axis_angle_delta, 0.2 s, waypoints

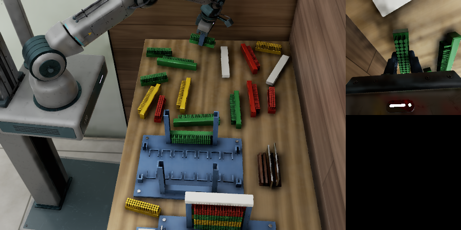R 516 464 859, -19 5 -98, -26 -97 0, 24. Base. Camera 636 -889 1928, -13 65 -75, 99 15 -4

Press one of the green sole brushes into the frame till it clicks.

position: -0.4 -3.9 3.1; rotation: -0.03 0.01 -1.00 4.6; gripper: 0.0
base: 0.0 0.0 0.0
